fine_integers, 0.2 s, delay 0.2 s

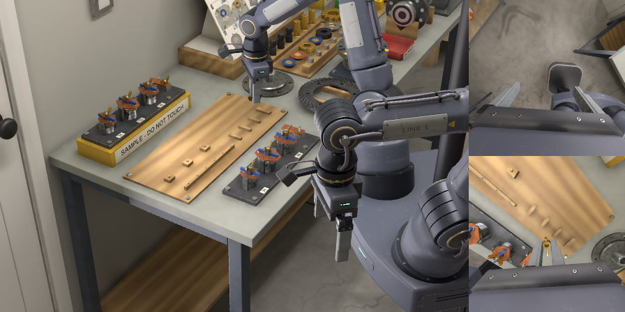R 283 -520 110, 1 0 -100, 4 -100 0, 16. L 342 285 309, 0 0 -100, 0 -100 0, 110. Base. Camera 718 1267 1210, -17 -80 -58, -98 21 -1
28349,-52000,10968,31365,608,77,1575,34233,28473,30921,-31409,0,46,11000,0,0,0

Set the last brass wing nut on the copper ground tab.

20233,-45735,10773,29368,11218,7,0,34185,28514,30925,-31420,0,18,11000,-14,-8,2
